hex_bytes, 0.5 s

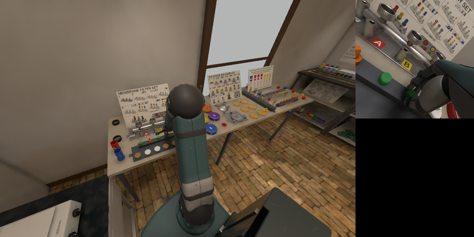R -81 665 589, 0 100 0, -26 0 96, 14, tips 15 33 124, 24 60 125, 6 63 125. Base. Head -38 41. Camera 709, 0 65 76, 100 0 0

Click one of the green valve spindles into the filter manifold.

7B98E75358037FB81FFEC800800800800800800800800800800800800800800
